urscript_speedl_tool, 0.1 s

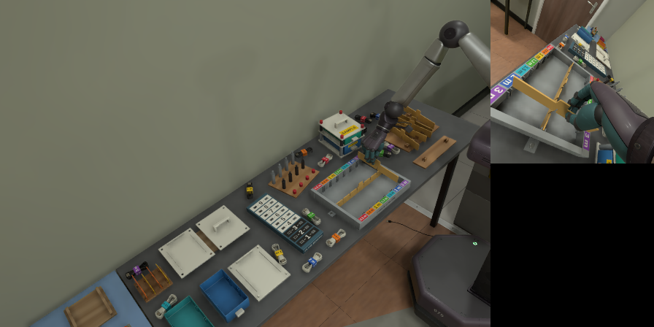R 414 1205 1291, -5 100 -7, -80 -8 -60, 0, tips 15 39 124, 23 53 125, 7 52 125, -10 42 56, -22 42 51. Base. Camera 1298, -8 66 74, 99 12 0

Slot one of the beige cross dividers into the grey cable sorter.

speedl(in_tool([-0.002, 0.000, 0.021, 0.00, 0.06, -0.19]), a=5)
rq_move(255)
set_thumb([0.000, 0.000, 0.000])
set_index([0.000, 0.000, 0.000])
set_middle([0.000, 0.000, 0.000])
set_ring([0.000, 0.000, 0.000])
set_little([0.000, 0.000, 0.000])
set_base([0.000, 0.000, 0.00])
